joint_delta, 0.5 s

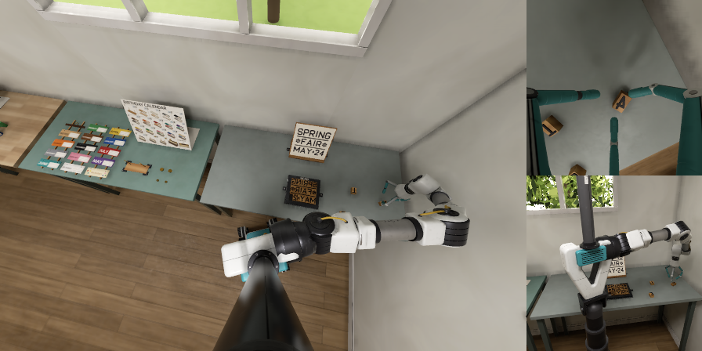R joints 55 107 -113 62 -46 49 -64, 108 -824 39, 0 0 -100, -100 1 0, 58, tips 0 -35 180, 31 17 180, -31 18 180. Torso joints 461. Base. Camera 28 -28 1121, 36 -8 -93, -24 -97 -1

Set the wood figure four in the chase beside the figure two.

R507492464506522472494499t500500500i500500500m500500500 B500500500
